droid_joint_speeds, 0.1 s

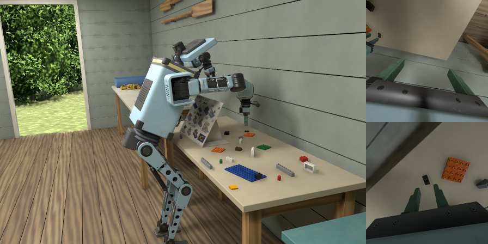R joints 121 8 -117 69 -76 66 -99, 580 -46 64, 2 1 -100, -41 -91 -2, 33. L joints 141 62 -91 119 -86 93 -123, 474 293 327, 31 0 -95, 0 100 0, 110. Torso joints 403. Base. Camera -476 -2025 615, 28 93 -23, 95 -30 -4

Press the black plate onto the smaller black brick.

[-0.24, -0.09, -0.05, -0.23, -0.12, -0.10, -0.32, 0.70, 0.00, 0.01, 0.00, 0.01, 0.00, 0.00, 0.00, 0.00, 0.000, 0.000, 0.000, 0.00]
